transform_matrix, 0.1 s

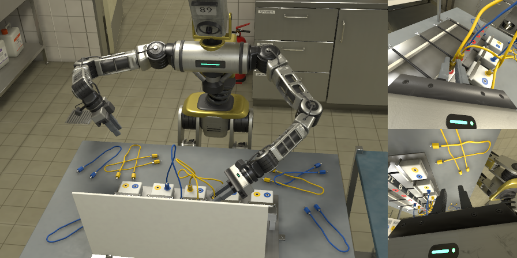R 379 -320 201, -9 47 -88, -98 -18 1, 28. L 622 74 122, 42 -78 -46, -88 -48 1, 14. Base. Camera 1820 221 1240, -81 -14 -57, -15 99 -4
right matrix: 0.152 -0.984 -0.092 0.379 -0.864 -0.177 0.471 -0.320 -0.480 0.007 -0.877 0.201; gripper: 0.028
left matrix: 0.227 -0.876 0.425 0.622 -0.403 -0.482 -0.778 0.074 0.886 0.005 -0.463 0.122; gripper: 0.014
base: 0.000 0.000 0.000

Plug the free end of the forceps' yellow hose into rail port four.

right matrix: 0.152 -0.984 -0.091 0.379 -0.864 -0.177 0.471 -0.320 -0.480 0.007 -0.877 0.202
left matrix: 0.222 -0.876 0.428 0.622 -0.402 -0.482 -0.779 0.074 0.888 0.001 -0.459 0.121; gripper: 0.000
